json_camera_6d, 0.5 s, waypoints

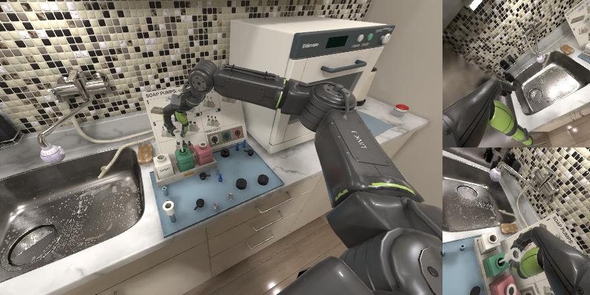R -144 -50 593, 0 76 65, -90 -28 33, 16, tips 15 32 124, 23 64 125, 6 62 125, -10 42 56, -22 41 51. L -532 89 104, 0 75 66, 47 58 -67, 96, tips 15 12 123, 21 -106 124, 4 -106 125, -13 -107 122, -28 -104 102. Base. Head -28 41. Camera 1405, 0 -75 -66
{"right": {"position": [-0.144, -0.050, 0.593], "rotation": [-0.429, 0.592, -0.682, -0.903, -0.279, 0.326], "gripper": 0.016, "thumb": [0.015, 0.032, 0.124], "index": [0.023, 0.064, 0.125], "middle": [0.006, 0.062, 0.125], "ring": [-0.010, 0.042, 0.056], "little": [-0.022, 0.041, 0.051]}, "left": {"position": [-0.532, 0.089, 0.104], "rotation": [0.883, -0.309, 0.354, 0.470, 0.580, -0.665], "gripper": 0.096, "thumb": [0.015, 0.012, 0.123], "index": [0.021, -0.106, 0.124], "middle": [0.004, -0.106, 0.125], "ring": [-0.013, -0.107, 0.122], "little": [-0.028, -0.104, 0.102]}, "base": [0.000, 0.000, 0.000], "head": [-0.489, 0.717]}

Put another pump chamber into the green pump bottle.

{"right": {"position": [-0.143, -0.019, 0.624], "rotation": [-0.429, 0.596, -0.679, -0.903, -0.280, 0.324], "gripper": 0.002, "thumb": [0.016, 0.039, 0.122], "index": [0.023, 0.060, 0.125], "middle": [0.006, 0.058, 0.124], "ring": [-0.011, 0.043, 0.056], "little": [-0.021, 0.041, 0.051]}, "left": {"position": [-0.532, 0.089, 0.104], "rotation": [0.883, -0.310, 0.353, 0.470, 0.580, -0.666], "gripper": 0.096, "thumb": [0.015, 0.012, 0.123], "index": [0.021, -0.106, 0.124], "middle": [0.004, -0.106, 0.125], "ring": [-0.013, -0.107, 0.122], "little": [-0.028, -0.104, 0.102]}, "base": [0.000, 0.000, 0.000], "head": [-0.489, 0.717]}
